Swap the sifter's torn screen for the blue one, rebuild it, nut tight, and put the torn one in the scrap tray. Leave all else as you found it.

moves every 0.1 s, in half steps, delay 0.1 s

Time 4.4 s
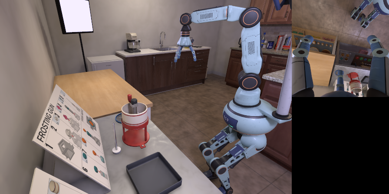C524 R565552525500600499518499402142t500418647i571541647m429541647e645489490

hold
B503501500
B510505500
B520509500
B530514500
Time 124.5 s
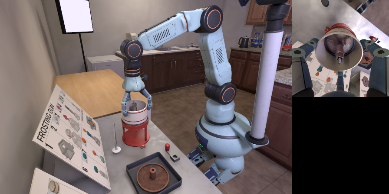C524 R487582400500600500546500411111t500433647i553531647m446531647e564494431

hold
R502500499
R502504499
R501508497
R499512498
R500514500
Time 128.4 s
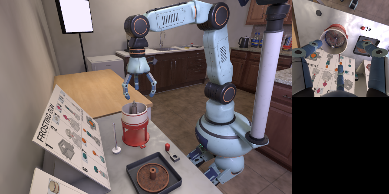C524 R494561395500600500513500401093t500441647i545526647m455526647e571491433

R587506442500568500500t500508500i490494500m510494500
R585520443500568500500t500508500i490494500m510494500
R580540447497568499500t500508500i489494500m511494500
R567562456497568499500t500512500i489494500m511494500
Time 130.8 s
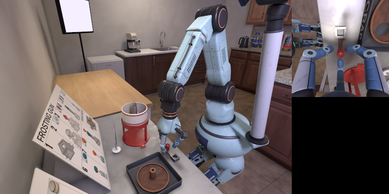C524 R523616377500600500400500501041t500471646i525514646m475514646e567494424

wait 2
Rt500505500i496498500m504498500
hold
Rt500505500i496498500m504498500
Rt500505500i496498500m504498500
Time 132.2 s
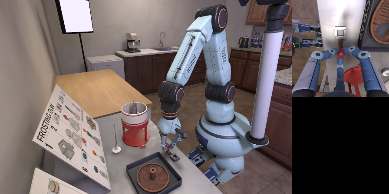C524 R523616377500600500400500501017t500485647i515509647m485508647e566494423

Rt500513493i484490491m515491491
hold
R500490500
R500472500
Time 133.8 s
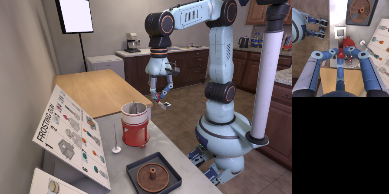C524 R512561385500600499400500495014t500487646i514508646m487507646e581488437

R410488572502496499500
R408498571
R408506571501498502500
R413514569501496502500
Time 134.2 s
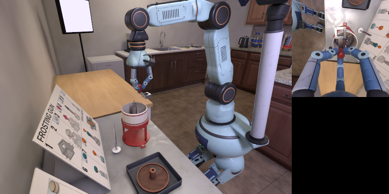C524 R491556402501600499400501493014t500487646i514508646m487507646e573491434

R433526554
R464538529503498501500
R487536510503498501500
R496520501501498502500t500514492i482489489m516491490
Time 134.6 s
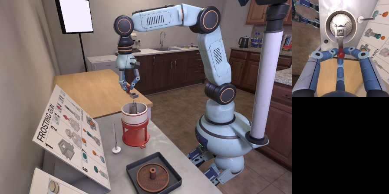C524 R479562411501600500400501491014t500487646i514508646m487507646e563494433

Rt500512494i485490491m514492492
Ri486491492m513492493
hold
R500502500t500512494
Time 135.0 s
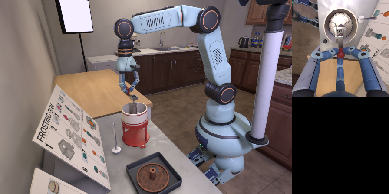C524 R479564411500600500400500490014t500486646i514508646m487507646e563494433

R503510501500504500500
R504516500500506500500
R504518500500506500500
R503518501
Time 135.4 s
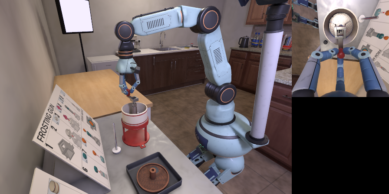C524 R479566411500600500400500492014t500486646i514508646m487507646e563494433

R501520502500502500500
R500522500
R499522498
R500518500
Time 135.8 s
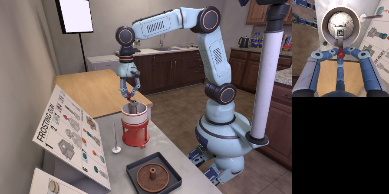C524 R479571412500600500400500494014t500486646i514508646m487507646e563494433

R500508500
hold
hold
Rt500506497i492495496m507496496
Rt500499500i499500500m501500500
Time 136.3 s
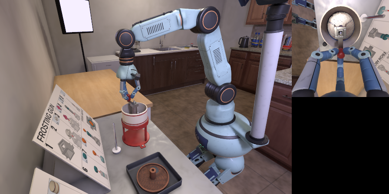C524 R479572412500600500400500494014t500486646i514508646m487507646e562495433

Rt500498500i502501500m498501500
Rt500496500i503502500m497502500
Rt500489500i509505500m491505500
Rt500487500i511506500m489506500
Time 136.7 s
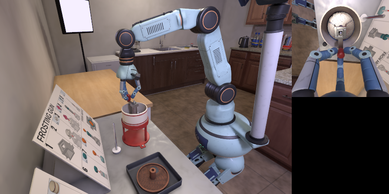C524 R479572412500600500400500494019t500484646i516509647m485509646e562495433

Rt500491500i507504500m492505500
Rt500496500
Rm499501500
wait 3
R500476500t500499500m499500500
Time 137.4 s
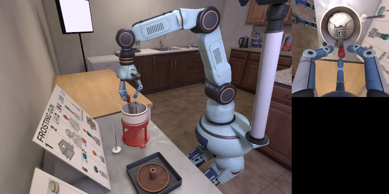C524 R479572412500600500400500494041t500472647i525514647m475514646e562495433

R501452504500494500500
R511442523500468500500
R523446547500440500500
R536468574502428499500
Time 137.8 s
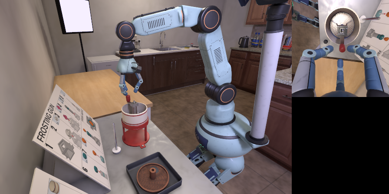C524 R480564413500600500401500484042t500471647i525514647m474514647e565493434

R545498592502426499500
R547532591501424497500
R541560581501422497500
R526586554501424497500
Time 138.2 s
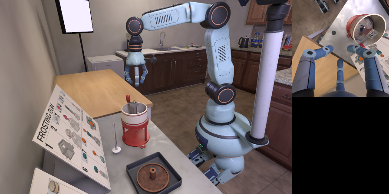C524 R488562429499600500420499440042t500471647i525514647m474514647e575490438

R514604531502424499500
R506614510502424499500
R503616501500424500500
R500614500500424500500
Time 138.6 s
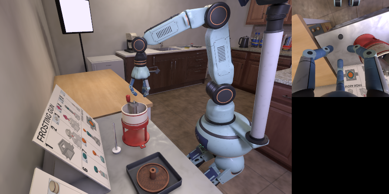C524 R493584439500600500471500404043t500471647i525514647m474514647e574490438

R500606500500424500500
R500584500500424500500
R500556500501430502500
R500528500501456502500
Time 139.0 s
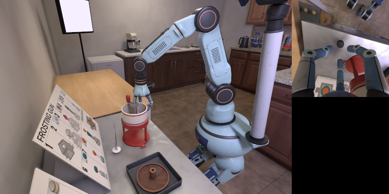C524 R493606439501600500527500404043t500471647i525514647m474514647e564494439

R502508499
R502500499500498500500
R500498500
hold
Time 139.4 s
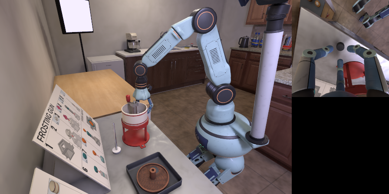C524 R493610439500600500546500411043t500471647i525514647m474514647e562494438

hold
hold
R500512500
R500526500
R499536498
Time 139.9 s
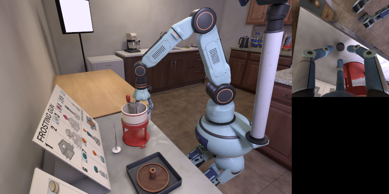C524 R493612439500600500546500411043t500471647i525514647m474514647e562495438

R499540498
R500534500
R501526502
hold
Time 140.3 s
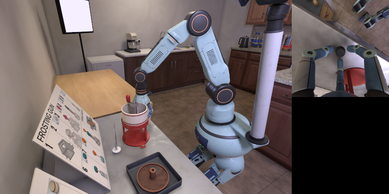C524 R493619439500600500546500411043t500471647i525514647m474514647e557497438

R500504500
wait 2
Rt500505500i496498500m504498500
hold
Rt500505500i496498500m504498500
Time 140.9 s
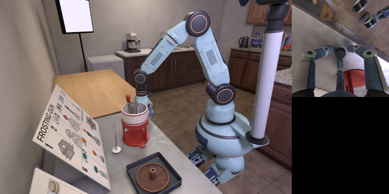C524 R493620439500600500546500411042t500471647i525514647m474514647e556497438

Rt500505500i496498500m504498500
Rt500505500i496498500m504498500
Rt500505500i496498500m504498500
Rt500505500i496497500m504498500
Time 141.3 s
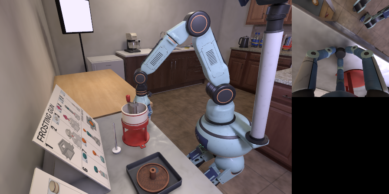C524 R493620439500600500546500411029t500478647i520511647m480511647e556497438

Rt500503500i496497500m504498500
Rt500503498i496498498m504498498
Rt500507496i490494495m510494495
Rt500512494i485491491m515491491
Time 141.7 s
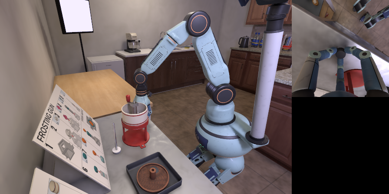C524 R493620439500600500546500411024t500481647i517510647m482510647e556497438

Rt500513494i484490491m516491491
R500496500
R500482500i485491492m515492492
R500464500498498501500
